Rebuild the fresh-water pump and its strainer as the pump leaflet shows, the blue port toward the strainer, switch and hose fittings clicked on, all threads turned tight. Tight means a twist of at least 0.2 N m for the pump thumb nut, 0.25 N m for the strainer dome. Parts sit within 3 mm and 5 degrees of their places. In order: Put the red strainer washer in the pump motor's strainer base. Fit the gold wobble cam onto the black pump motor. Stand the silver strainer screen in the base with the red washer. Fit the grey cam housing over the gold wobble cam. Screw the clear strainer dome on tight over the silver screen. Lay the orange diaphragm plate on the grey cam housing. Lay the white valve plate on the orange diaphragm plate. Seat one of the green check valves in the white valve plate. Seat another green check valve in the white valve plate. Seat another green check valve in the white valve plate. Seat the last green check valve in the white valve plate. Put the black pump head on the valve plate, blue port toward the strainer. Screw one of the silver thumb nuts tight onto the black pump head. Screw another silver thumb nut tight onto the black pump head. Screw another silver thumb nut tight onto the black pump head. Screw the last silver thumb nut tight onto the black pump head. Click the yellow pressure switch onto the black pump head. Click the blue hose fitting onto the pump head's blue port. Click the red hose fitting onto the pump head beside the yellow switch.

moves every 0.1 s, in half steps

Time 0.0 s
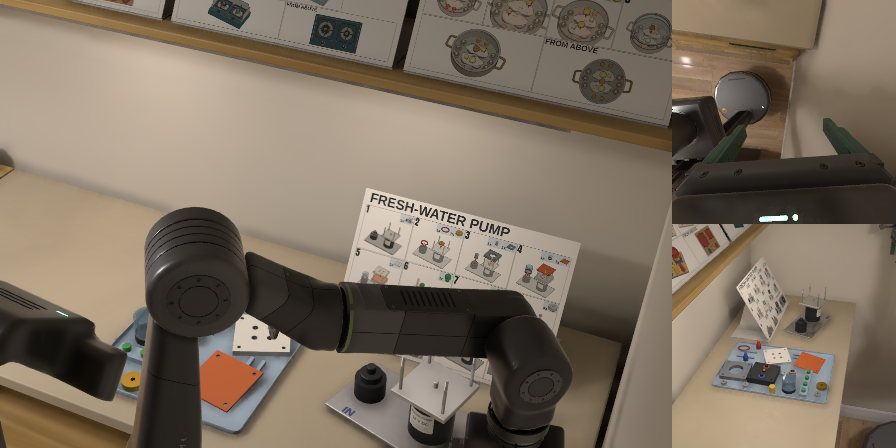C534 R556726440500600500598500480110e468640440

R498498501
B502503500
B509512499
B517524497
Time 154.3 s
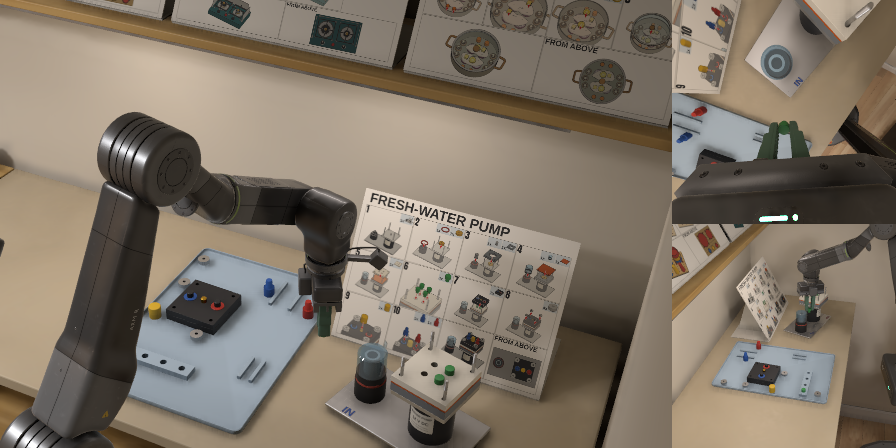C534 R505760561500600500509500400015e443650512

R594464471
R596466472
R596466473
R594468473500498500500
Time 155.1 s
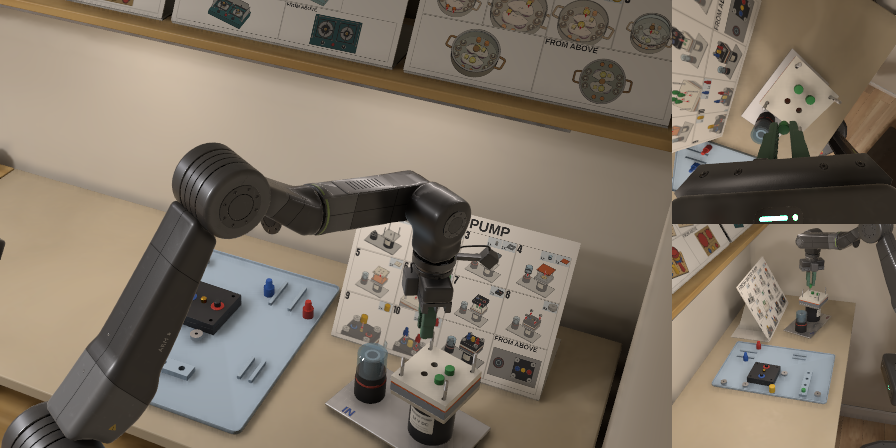C534 R546752549499600500510500400015e466660512

R545542485
R514550493
R496540499
R494524498
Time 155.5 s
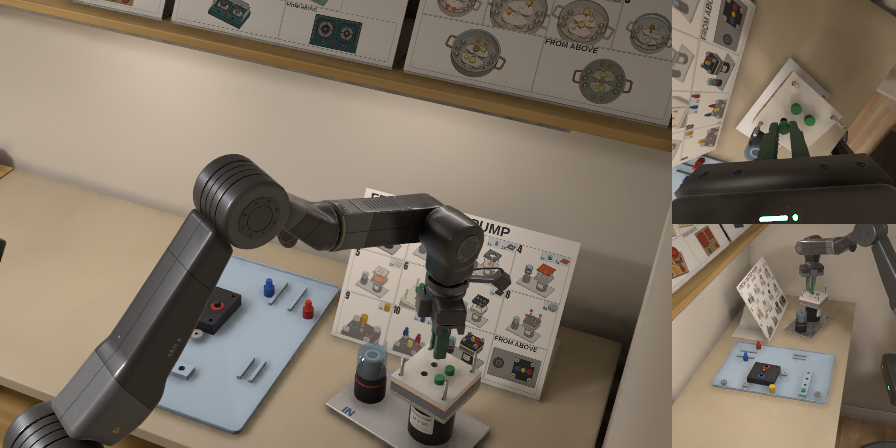C534 R550761548500600500510500400015e472666514

R496510499
hold
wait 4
R494498498
hold
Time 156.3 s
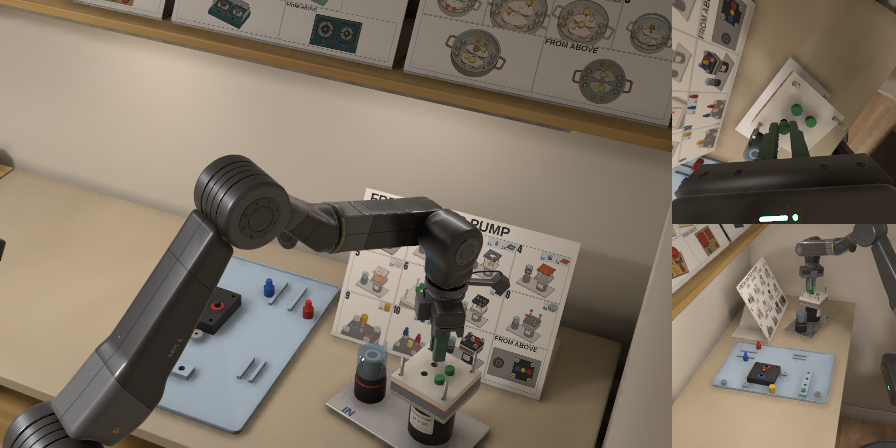C534 R550762548500600500510500400015e472666514

hold
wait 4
R496500499
R496504499
R496508499
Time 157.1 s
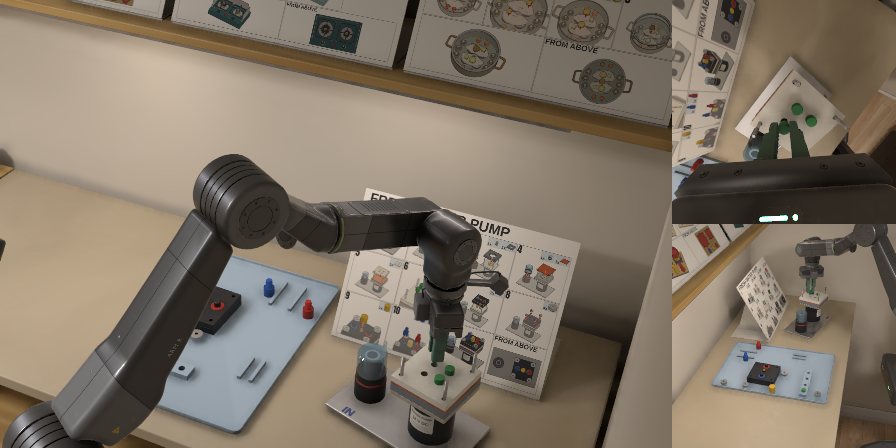C534 R550762548500600500510500400015e472666514

R496510499
R496508499
R496508499
R498508499
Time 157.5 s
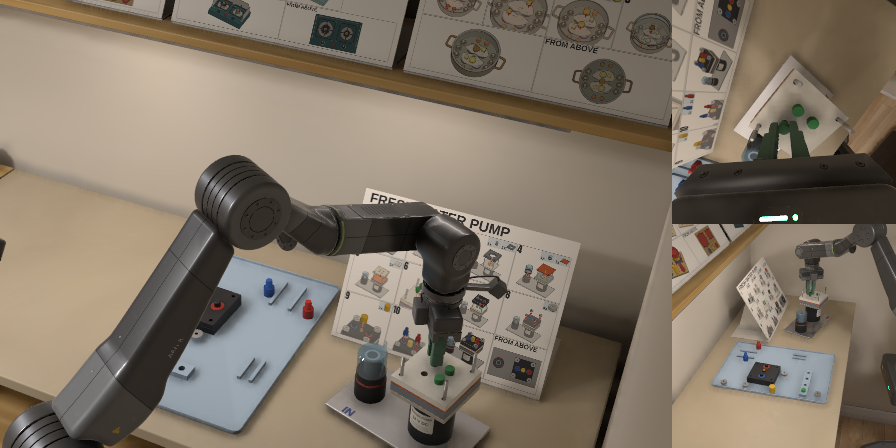C534 R549765548500600500510500400015e472666514

R499510498
R499506498
hold
R496498499
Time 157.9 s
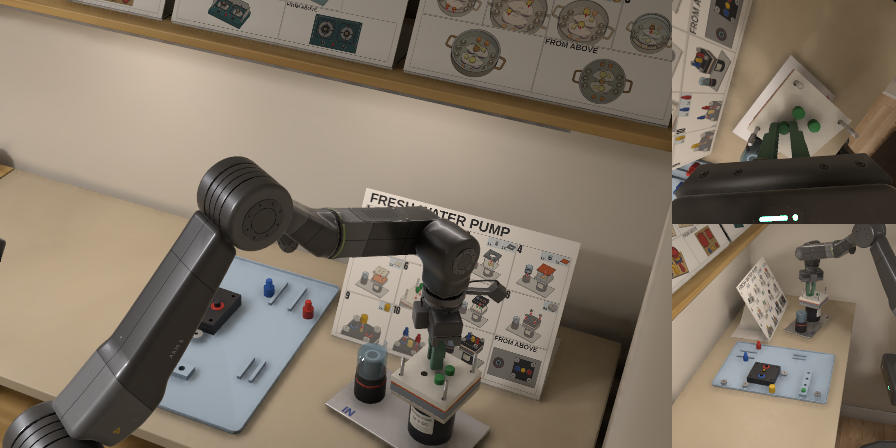C534 R550766548500600500510500400015e473667515

hold
hold
R499498498500500500511
hold
hold
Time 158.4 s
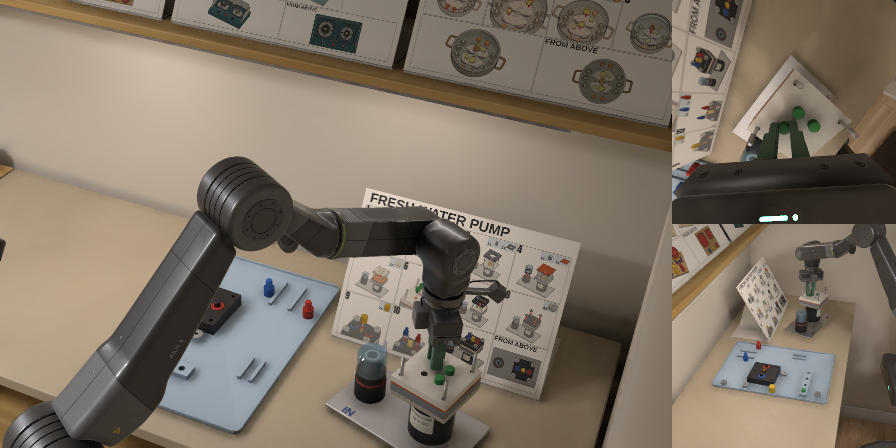C534 R550766548500600500510500400017e473667515

R496498499
hold
hold
R499490498
R499478498
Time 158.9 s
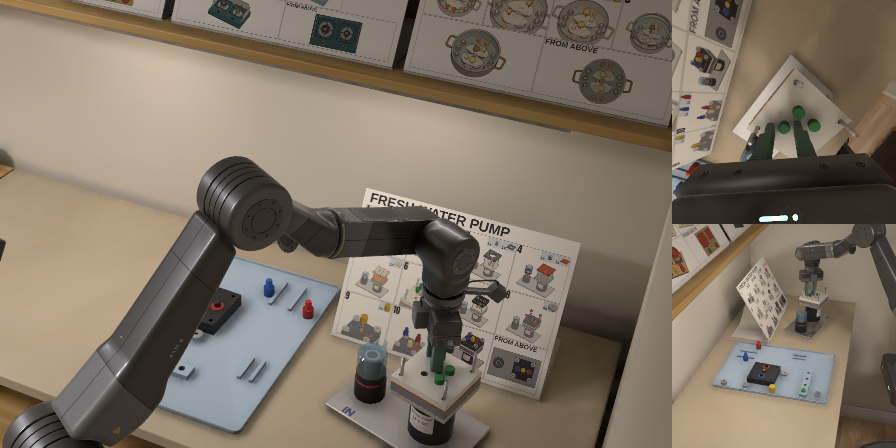C534 R550766548500600500510500400026e473667515

R496462499
R496446499
R478442505500500500503
R443452514
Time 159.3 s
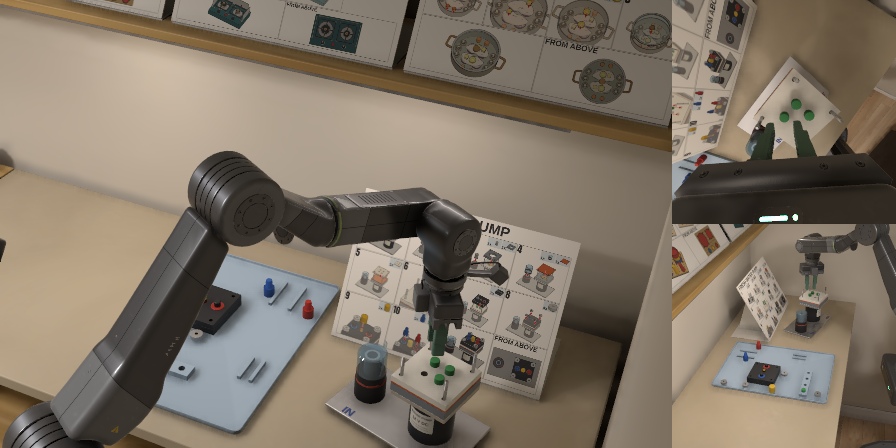C534 R548756549500600500510500400026e469663513

R411472522
R398490527
R395508528
R396516526
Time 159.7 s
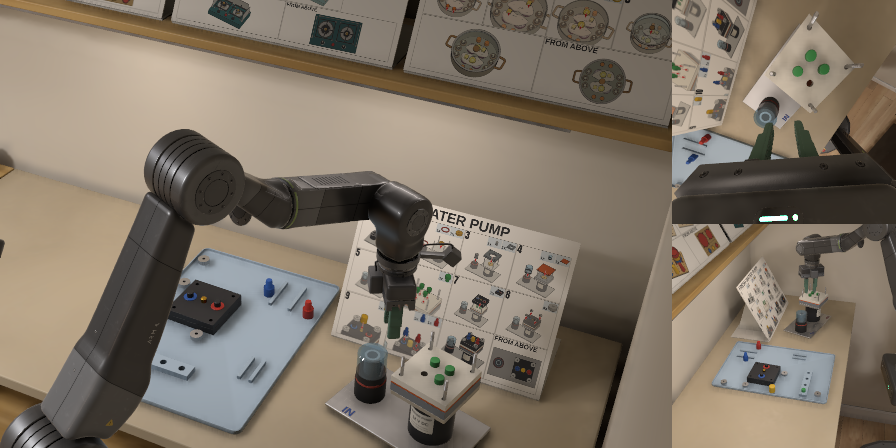C534 R528754555500600500510500400029e456655512

R396522526500502500500
R396524526
R396526526
R396526526
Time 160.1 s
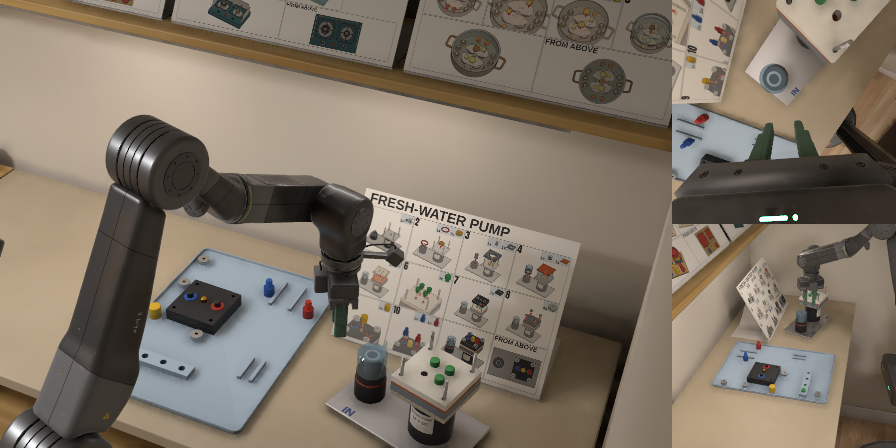C534 R506759561500600500509500400029e445650512

R398526527
R398526527
R398526527
R396526526500502500500
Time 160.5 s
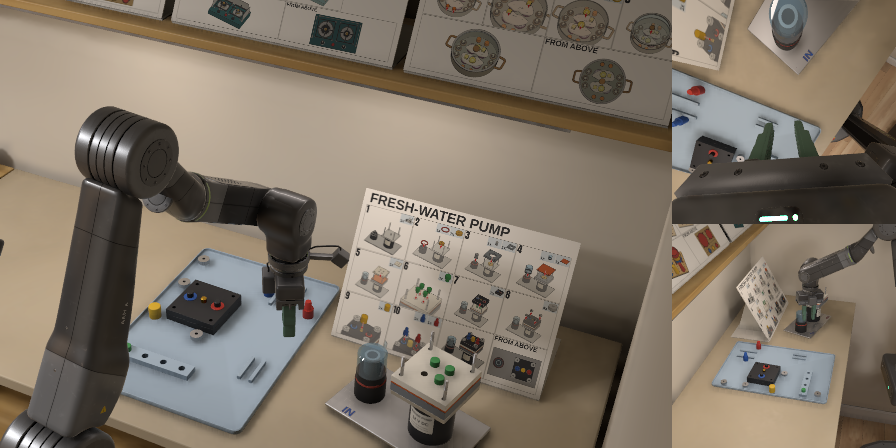C534 R484765567500600500509500400029e435648514

R398526527
R398526527
R398528527
R398528527
